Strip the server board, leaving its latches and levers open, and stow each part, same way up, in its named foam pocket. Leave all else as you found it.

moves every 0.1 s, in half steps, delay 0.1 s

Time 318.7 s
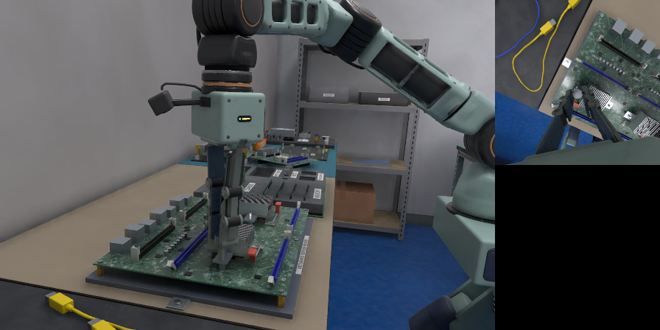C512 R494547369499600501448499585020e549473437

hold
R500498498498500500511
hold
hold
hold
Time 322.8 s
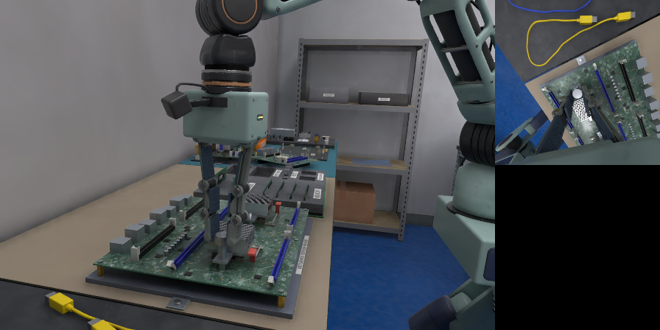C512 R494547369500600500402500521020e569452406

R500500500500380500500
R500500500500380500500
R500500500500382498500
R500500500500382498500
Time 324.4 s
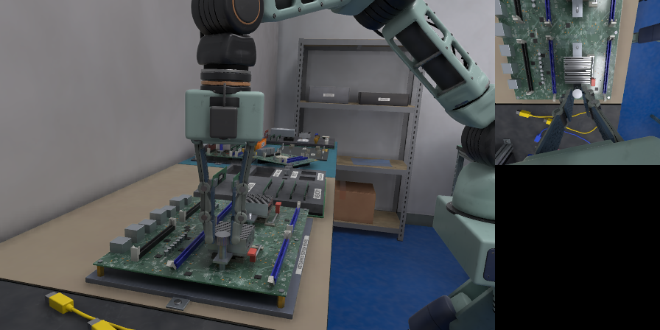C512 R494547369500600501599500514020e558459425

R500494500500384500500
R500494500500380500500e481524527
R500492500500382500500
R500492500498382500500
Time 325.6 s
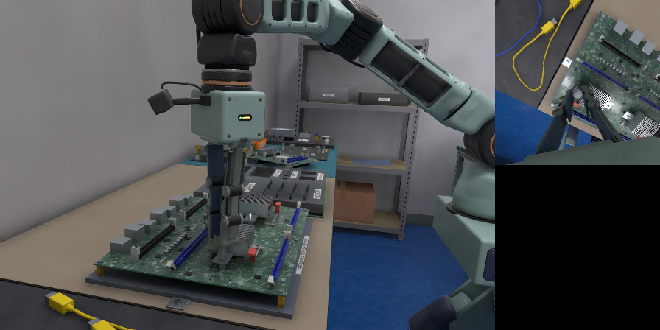C512 R494547369500600501447499585020e549472437

R500498498500550500500
R500500498500594500500
R500500498498616500500
R500500500500618500500
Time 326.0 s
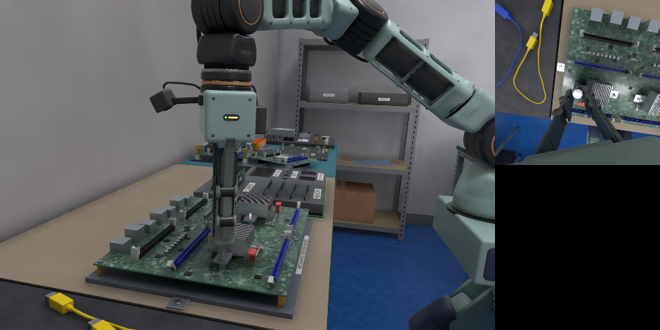C512 R494547369500600501491499600025e551469435

R502500500500616500500e515478483
R500500500500618500500
R500502502500618500500
R500502500500616498500
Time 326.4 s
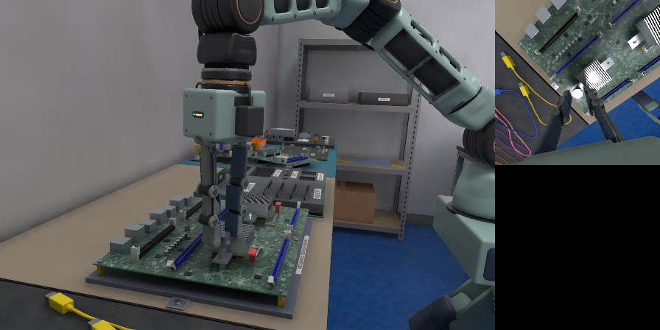C512 R494547369500600500579500562031e555463429

R500500500500616500500
R500498502502618500500
R502500500500616500500e513486479
R500500500500616500500
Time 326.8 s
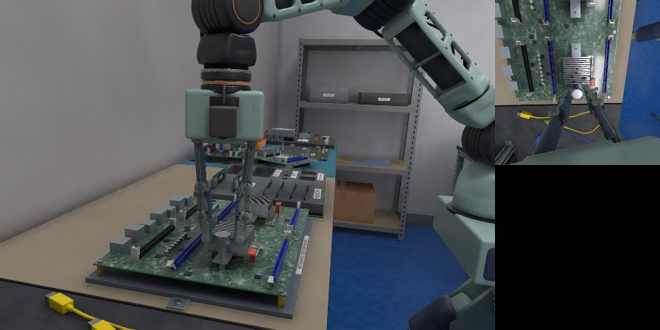C512 R494547369500600501598500478031e559459424

R500500502500616500500
R500498498500616500500
R500500500500614500500
R498500500500616500500
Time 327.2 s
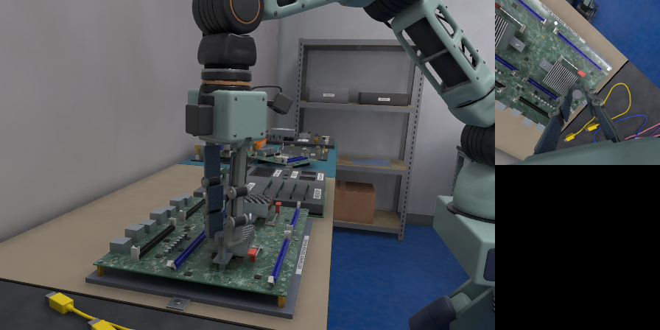C512 R494547369500600500555500417031e562456420

R500500500500616500500e509492482
R500500500500614500500
R500500502500616500500
R500500500500616500500
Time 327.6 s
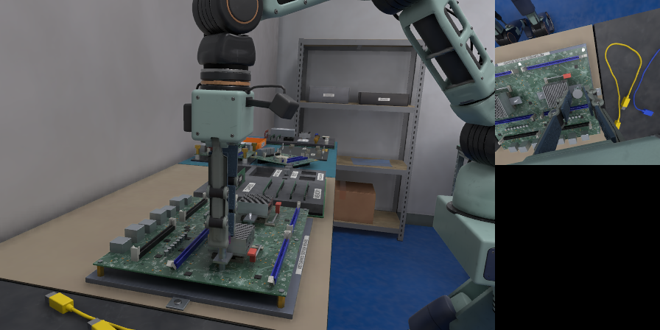C512 R494547369500600500471500404031e564454416

R500500500500616500500
R500500500500614500500
R500500500500614500500
R500500500500616500500
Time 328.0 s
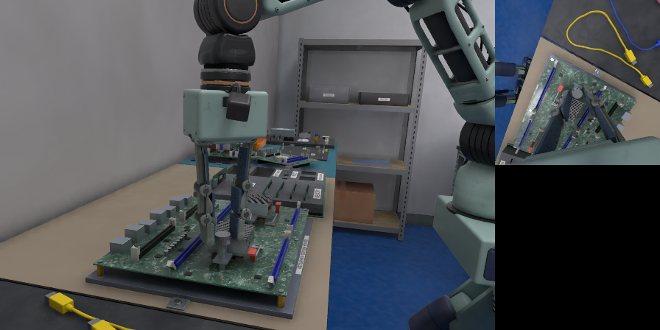C512 R494547369500600500404500471031e568453409

R500500500500618500500e509498482
R500500500502616500500
R500500500502614500500
R500500500500608502483
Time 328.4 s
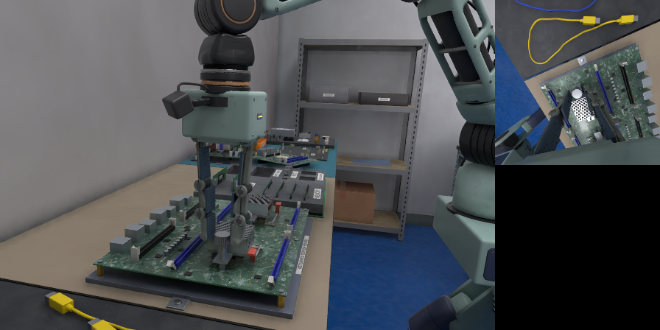C512 R494547369500600500411500546031e569452405

R500500502500582502500
R500498500500540500500
R498498500500472500500
R498498500500412500500
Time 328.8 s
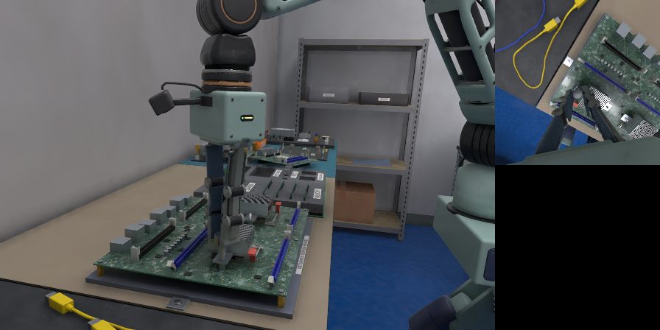C512 R494547369500600500441500580021e571452402

R498498500500386500500
R498498500500380500500e487502529
R500498500500380500500
R500498500500382500500
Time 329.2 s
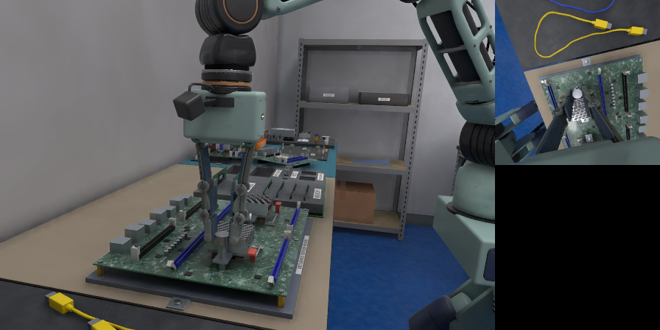C512 R494547369500600501400500497020e569452408

R500498500500382498500
R500498500500384498500
R500498500500382498500
R502498500500382498500
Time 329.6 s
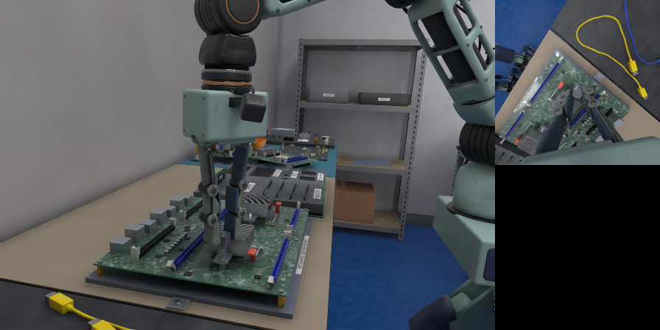C512 R494547369499600500431500428020e567453411

R502498500500380498500e483510529
R502498500500380498500
R502498500500382498500
R502498500500382498500
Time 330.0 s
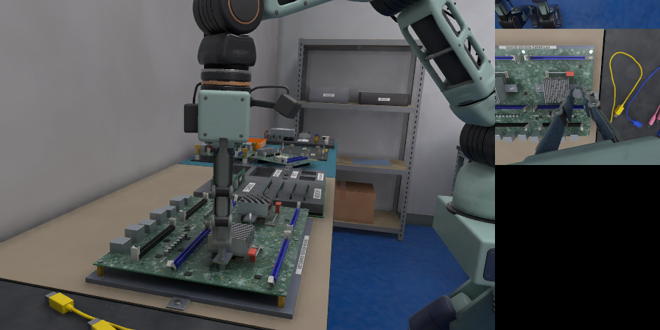C512 R494547369500600500514500401020e564455417

R502498500500384498500
R502498500500380498500
R502496500500380500500
R502496500500382500500e483516529
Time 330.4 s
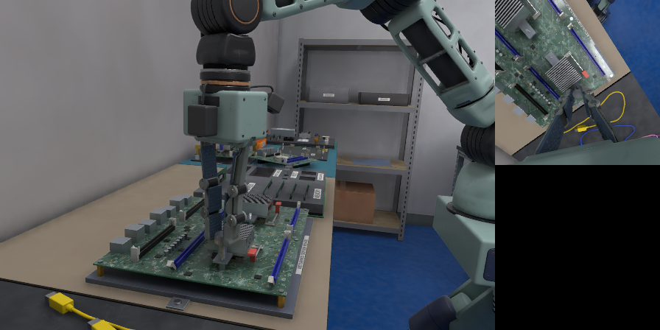C512 R494547369500600500591500459020e560458423

R502496502500382500500
R502494502500380500500
R502494502500382500500
R500494500500382500500
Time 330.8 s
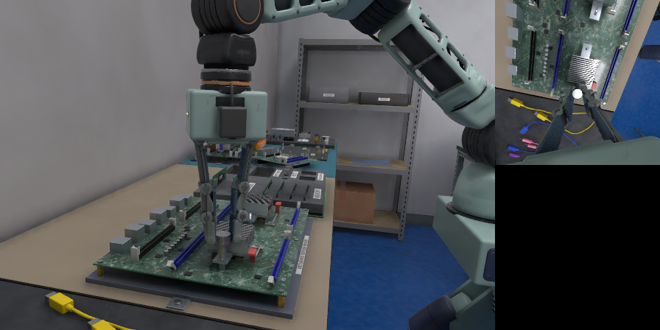C512 R494547369500600501590500544020e556462428

R500492500500380500500
R500492500500382500500e481524525
R500492500500384500500
R500492500498382500500
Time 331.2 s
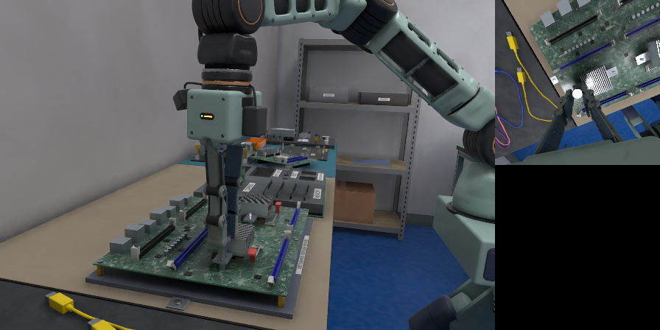C512 R494547369499600501520499598020e553467433

R500490500498382498500
R500490500500388500500
R500490498498430500500
R500490498498476500500
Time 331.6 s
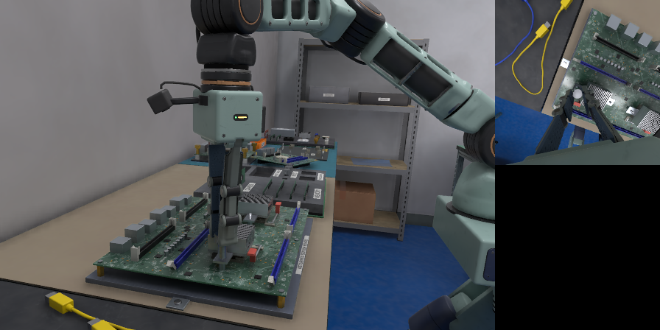C512 R494547369500600501449499586020e550471436

hold
hold
R500494498498502502510
R500498498498510502500e498502502
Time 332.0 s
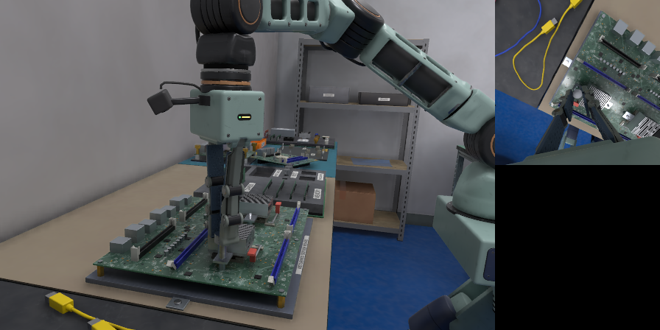C512 R494547369500600501447499585020e550471436

R500498498500550500500
R502506502500592498500
R502502500500612500500
R502500502500616500500
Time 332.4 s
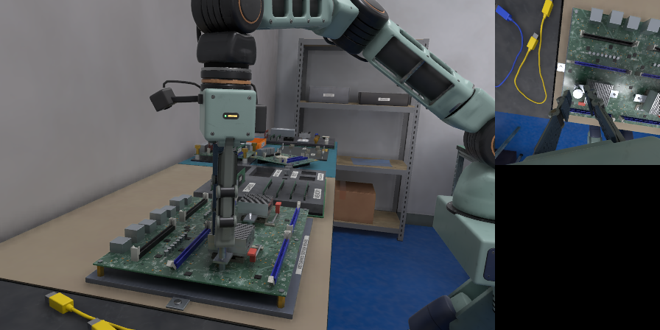C512 R494547369499600501502499600031e552467434

R500500500500618500500e513480481
R500500500500618498500
R500500500500616500500
R500500500500614500500
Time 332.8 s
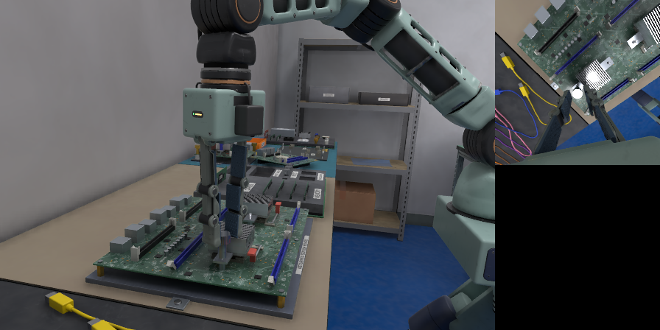C512 R494547369500600500579500561031e556463429

R500500500500614500500
R498500500500618500500
R500500500500618500500e513486481
R500500500500616498500
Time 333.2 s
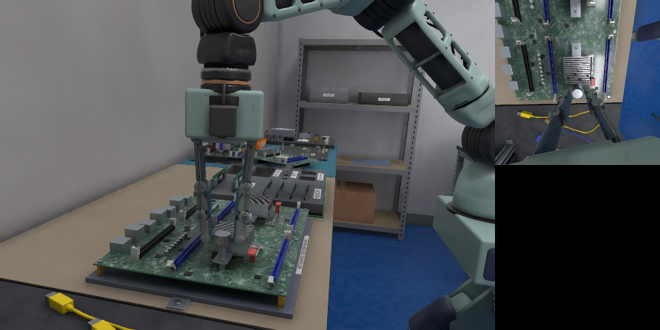C512 R494547369500600500598500479031e559459425

R500500500500616498500
R500500500502614500500
R502500502502618500500
R500500500500616500500
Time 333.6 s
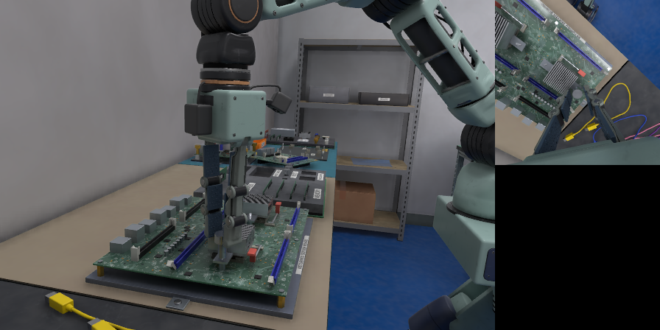C512 R494547369500600501546500411031e562456419

R500500500500616500500
R500500500500618500500e511492481
R500500500500616500500
R500500500500614500500
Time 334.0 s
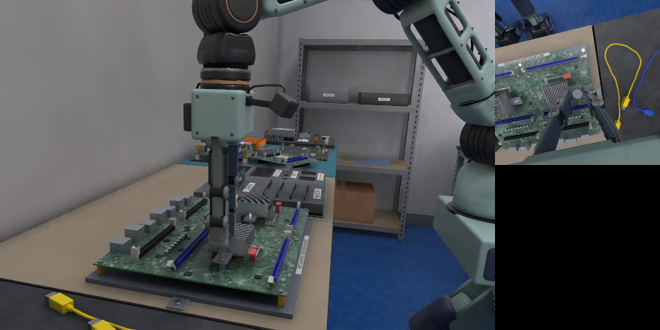C512 R494547369500600500461500408031e565454414

R500500500500616500500
R500498500502618500500
R500500500502618500500
R500500500500616502500
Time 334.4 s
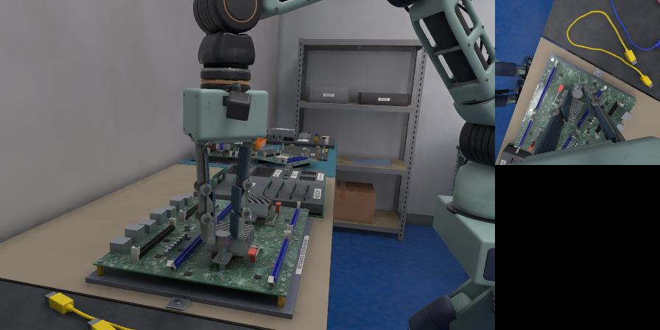C512 R494547369500600500408500462031e567453410

R500500502500614502500e509496484
R500500500500616500500
R498500500500616500500
R500500500500610500483
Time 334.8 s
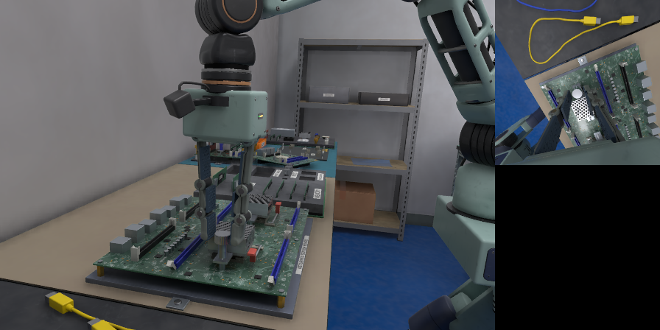C512 R494547369500600500411500546031e569452406

R500498500500580500500
R500500500500538500500
R500500500500472500500
R498500500500412500500
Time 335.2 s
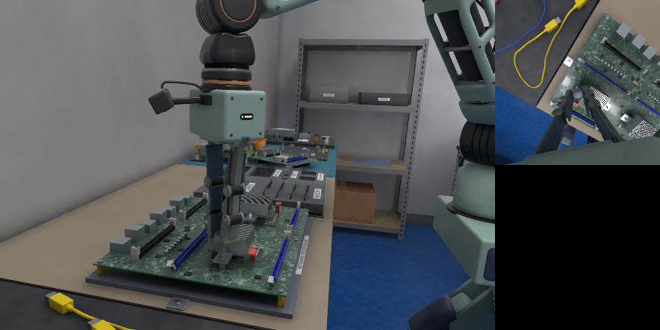C512 R494547369500600500435500576021e571452403

R500500500500384500500
R500500500500380500491
R500500500500380500500
R500500500500382500500e487504529
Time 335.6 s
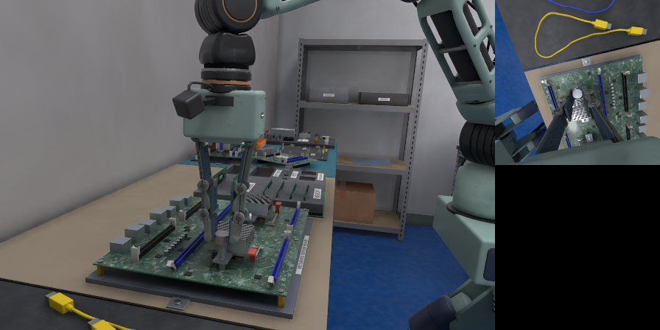C512 R494547369500600500400500497020e569452407

R500500500500382500500
R500500500500382498500
R500500500500382498500
R500500500500382500500
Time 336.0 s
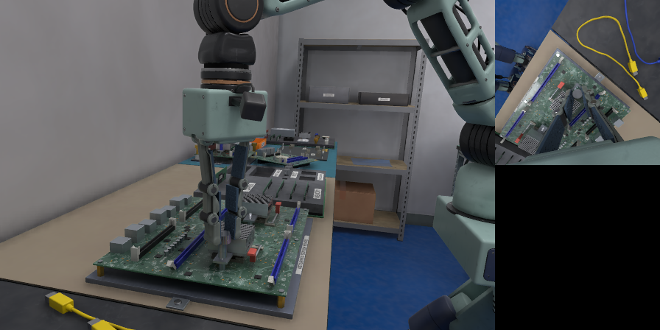C512 R494547369500600501431500428020e566453411

R502500500498382500500
R500500500500382500500
R500500500500382498500e481512527
R502500500500382498500
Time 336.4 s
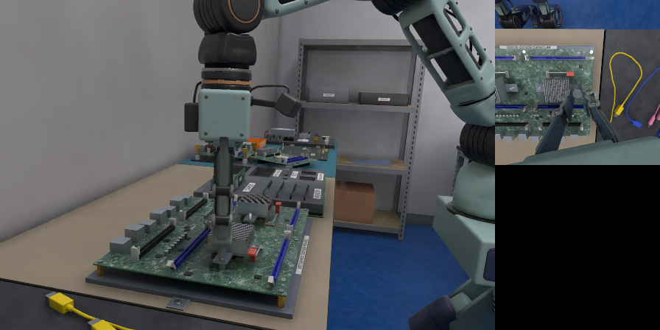C512 R494547369500600500514500401020e564454416

R502498500500382500500
R502498500500380500500
R500498500500382498500
R500498500500382498500e481520527
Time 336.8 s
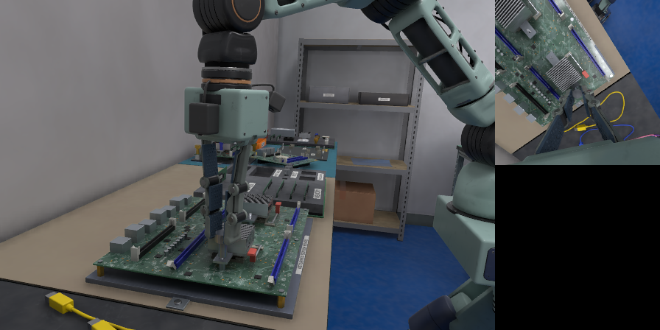C512 R494546369500600500591500458020e560458423

R502500500500382500500
R502498500500382500500
R500498500500380500500
R500498500500382500500
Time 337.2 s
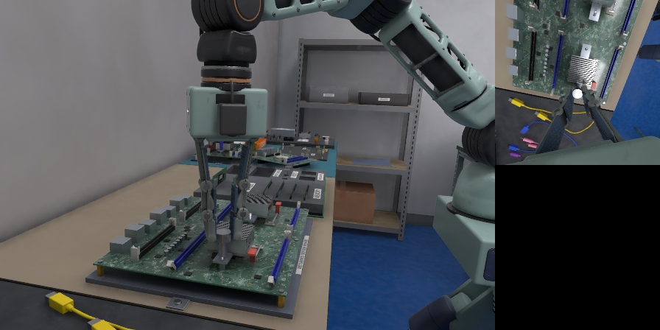C512 R494546369500600501589500545020e556461428

R500500500500382500500e481524525
R500500500500382500500
R500498500498380500500
R500498498498380500500
